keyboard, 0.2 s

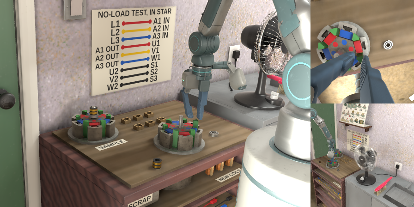R 174 491 1280, 2 100 1, 98 -2 22, 19. Camera 604, 2 34 94, 100 -6 0

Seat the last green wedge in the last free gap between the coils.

> a3 f5 j1
